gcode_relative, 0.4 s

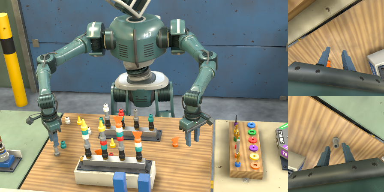R 586 -346 79, -1 -1 -100, -81 -59 1, 36. L 628 266 106, 0 -1 -100, 67 -74 1, 36. Base. Camera 2057 207 1179, -86 -8 -51, -6 100 -6

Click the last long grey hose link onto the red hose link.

T1 G91 G1 X0.2 Y-0.4 Z-37.7
